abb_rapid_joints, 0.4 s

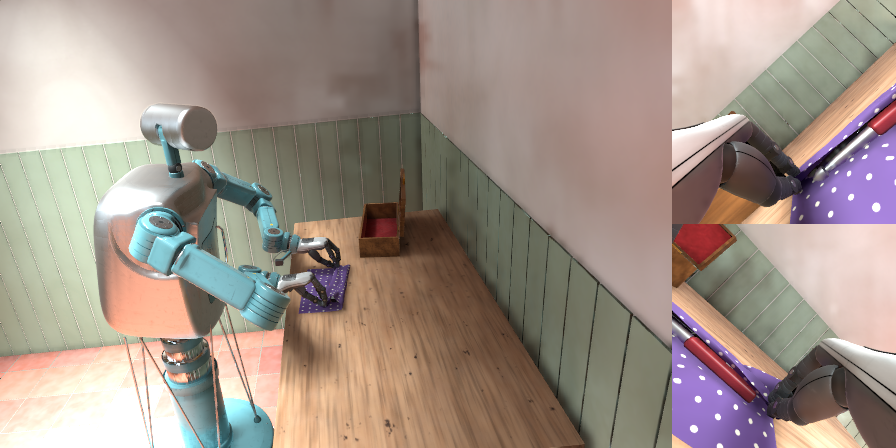R joints 70 21 -113 123 -21 -115 108, 452 -71 28, 61 -7 -79, 78 -10 61, 0, tips 14 39 125, 21 49 125, 4 48 126. L joints 51 50 -86 126 -33 -70 93, 500 151 28, 61 -7 -79, -78 10 -61, 0, tips 15 -38 124, 22 -50 126, 4 -48 124. Torso joints 242. Base. Camera 512 -1332 796, 0 92 -39, 100 -4 -9
T_ROB_R: MoveAbsJ [70.1,20.5,-112.8,122.7,-21.2,-114.7,108.1], vmax, fine, tool0;
T_ROB_R: g_MoveTo 0.0;
T_ROB_R: Set_thumb [14.4,38.9,125.4];
T_ROB_R: Set_index [21.0,49.4,125.3];
T_ROB_R: Set_middle [4.1,48.1,126.2];
T_ROB_L: MoveAbsJ [50.9,50.1,-85.7,126.4,-32.6,-70.2,93.0], vmax, fine, tool0;
T_ROB_L: g_MoveTo 0.0;
T_ROB_L: Set_thumb [15.1,-38.0,124.4];
T_ROB_L: Set_index [21.9,-50.4,125.7];
T_ROB_L: Set_middle [4.0,-48.1,124.2];
Set_torso [242.1];
Set_base [0.0,0.0,0.0];

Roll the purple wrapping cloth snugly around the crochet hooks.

T_ROB_R: MoveAbsJ [69.2,20.8,-111.9,122.6,-22.1,-114.4,107.1], vmax, fine, tool0;
T_ROB_R: g_MoveTo 26.9;
T_ROB_R: Set_thumb [15.4,26.0,124.3];
T_ROB_R: Set_index [21.0,68.3,126.6];
T_ROB_R: Set_middle [4.1,66.9,125.2];
T_ROB_L: MoveAbsJ [50.9,50.1,-85.7,126.4,-32.7,-70.2,93.0], vmax, fine, tool0;
T_ROB_L: g_MoveTo 29.1;
T_ROB_L: Set_thumb [15.3,-25.5,124.4];
T_ROB_L: Set_index [20.9,-69.1,125.7];
T_ROB_L: Set_middle [4.0,-67.2,125.1];
Set_base [0.1,-0.2,0.0];
